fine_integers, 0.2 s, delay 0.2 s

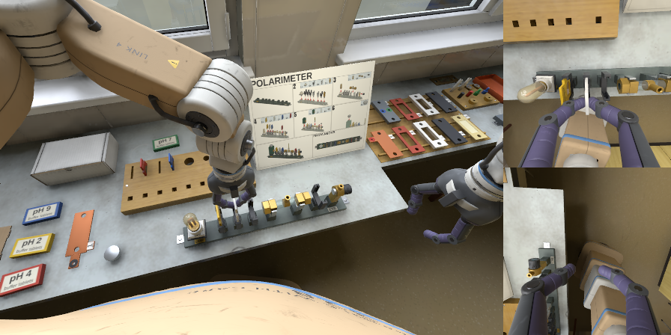R 277 -331 212, -1 0 -100, -95 -32 1, 35, tips 0 -26 146, 0 25 147. L 304 63 166, 0 0 -100, 32 -95 0, 0, tips 0 8 145, 0 -8 146. Base. Head 5 56. Camera 88 4 644, 56 5 -83, 9 -100 0
27667,-33051,21187,25479,-18282,-118,3461,0,-2579,14596,0,2542,14674,30411,6332,16587,-30958,-5099,-79,0,0,810,14524,0,-794,14588,0,0,0,861,9718

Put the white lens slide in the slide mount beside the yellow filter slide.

27681,-33032,21187,25476,-18278,-115,3484,0,-2588,14595,0,2567,14676,30407,6348,14234,-30964,-5097,-80,50,0,-300,13999,0,928,13717,-1,-4,0,855,9718
